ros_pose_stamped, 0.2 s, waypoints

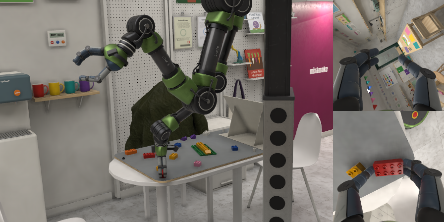R 420 -23 764, 0 0 -100, -34 94 0, 61, tips 0 -39 145, 12 39 147, -12 39 146. L 491 551 1322, 91 28 -29, -39 38 -84, 43, tips 0 30 145, 12 -29 146, -12 -29 146. Base. Camera -111 1639 1422, 28 -94 -20, -96 -28 -4
right_pose: {position: {x: 0.4198, y: -0.0232, z: 0.7641}, orientation: {x: 0.172, y: -0.985, z: -0.001, w: 0.001}}
right_gripper: {position: 0.0608}
right_thumb: {thumb_x: 0.0000, thumb_y: -0.0390, thumb_z: 0.1455}
right_index: {index_x: 0.0115, index_y: 0.0386, index_z: 0.1468}
right_middle: {middle_x: -0.0115, middle_y: 0.0392, middle_z: 0.1464}
left_pose: {position: {x: 0.4907, y: 0.5511, z: 1.3215}, orientation: {x: -0.509, y: 0.623, z: -0.225, w: 0.550}}
left_gripper: {position: 0.0428}
left_thumb: {thumb_x: 0.0000, thumb_y: 0.0305, thumb_z: 0.1453}
left_index: {index_x: 0.0115, index_y: -0.0294, index_z: 0.1463}
left_middle: {middle_x: -0.0115, middle_y: -0.0294, middle_z: 0.1463}
base: {forward: 0.0000, left: 0.0000, turn_left: 0.000}

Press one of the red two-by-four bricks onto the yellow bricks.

right_pose: {position: {x: 0.4157, y: -0.0452, z: 0.7941}, orientation: {x: 0.172, y: -0.985, z: -0.001, w: 0.001}}
right_gripper: {position: 0.0438}
right_thumb: {thumb_x: 0.0000, thumb_y: -0.0230, thumb_z: 0.1425}
right_index: {index_x: 0.0115, index_y: 0.0253, index_z: 0.1446}
right_middle: {middle_x: -0.0115, middle_y: 0.0267, middle_z: 0.1444}
left_pose: {position: {x: 0.4905, y: 0.5507, z: 1.3218}, orientation: {x: -0.509, y: 0.623, z: -0.224, w: 0.551}}
left_gripper: {position: 0.0431}
left_thumb: {thumb_x: 0.0000, thumb_y: 0.0302, thumb_z: 0.1455}
left_index: {index_x: 0.0115, index_y: -0.0297, index_z: 0.1463}
left_middle: {middle_x: -0.0115, middle_y: -0.0297, middle_z: 0.1463}
base: {forward: 0.0000, left: 0.0001, turn_left: 0.000}
